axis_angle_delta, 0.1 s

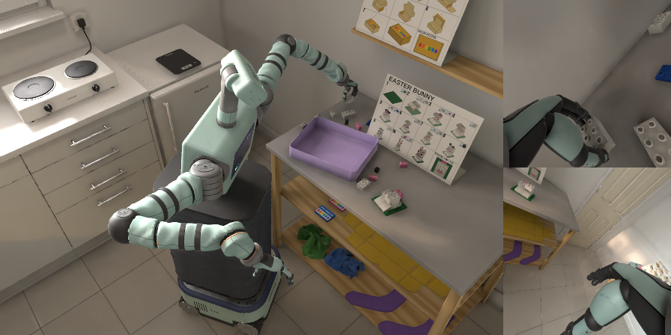R 378 -418 213, 0 0 -100, 99 17 0, 81, tips 13 -10 103, 18 89 104, 3 90 105. L 370 729 55, 0 0 -100, -52 -85 0, 43, tips 12 -9 104, 18 -64 105, 3 -65 105. Base. Camera 611 -1044 1298, -29 66 -70, 93 36 -5

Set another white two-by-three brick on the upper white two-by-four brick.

right position: 0.0 0.0 0.0; thumb: 0.0 0.0 0.0; index: 0.0 0.0 0.0; middle: 0.0 0.0 0.0
left position: 1.8 -5.7 1.2; rotation: -0.01 0.00 -1.00 3.9; gripper: 2.8; thumb: 0.1 -1.2 -0.1; index: -0.1 0.8 -0.1; middle: 0.0 0.4 -0.1
base: 0.0 0.0 0.0
